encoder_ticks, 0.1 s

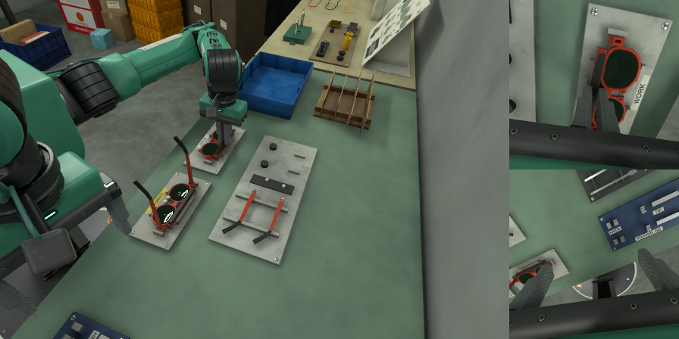R joints 129 19 -98 88 126 -97 68, 524 -29 1019, 0 0 -100, 0 -100 0, 110. L joints 130 90 -111 132 103 -104 -31, 365 417 823, 0 0 -100, -97 -26 0, 7. Torso joints 374. Base. Camera 768 -49 1343, -38 58 -72, 81 58 5
3512,2269,938,3051,3482,944,2827,110,3527,3072,783,3553,3215,870,1694,7,374,0,0,2048

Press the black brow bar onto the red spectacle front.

3511,2269,938,3051,3482,944,2827,110,3519,3075,780,3555,3207,877,1693,0,374,0,0,2048
